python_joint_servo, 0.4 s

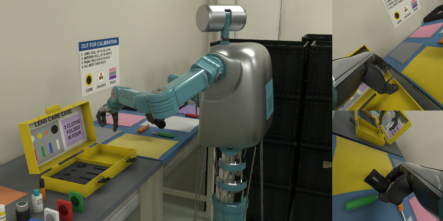R joints 26 13 -38 123 24 -91 6, 400 -28 907, 0 0 -100, 71 70 0, 37, tips 15 20 124, 22 72 126, 4 73 125. L joints 33 77 -39 119 63 -39 30, 476 301 962, 11 -24 -96, -95 25 -17, 50, tips 15 -14 124, 21 -79 125, 4 -79 125. Torso joints 325. Base. Camera -390 1664 1462, 39 -88 -26, -92 -40 1
right.servo_j([0.459, 0.228, -0.665, 2.145, 0.418, -1.587, 0.110])
right.gripper.move(0.037)
right.move_thumb(0.015, 0.020, 0.124)
right.move_index(0.022, 0.072, 0.126)
right.move_middle(0.004, 0.073, 0.125)
left.servo_j([0.581, 1.338, -0.675, 2.069, 1.107, -0.676, 0.527])
left.gripper.move(0.050)
left.move_thumb(0.015, -0.014, 0.124)
left.move_index(0.021, -0.079, 0.125)
left.move_middle(0.004, -0.079, 0.125)
torso.move(0.325)
base.move(0.000, 0.000, 0.000)

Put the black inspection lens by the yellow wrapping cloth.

right.servo_j([0.564, 0.128, -0.841, 2.029, 0.198, -1.617, 0.444])
right.gripper.move(0.022)
right.move_thumb(0.016, 0.040, 0.120)
right.move_index(0.021, 0.057, 0.122)
right.move_middle(0.004, 0.064, 0.123)
left.servo_j([0.581, 1.340, -0.674, 2.070, 1.106, -0.676, 0.529])
left.gripper.move(0.051)
left.move_thumb(0.015, -0.013, 0.124)
left.move_index(0.021, -0.080, 0.125)
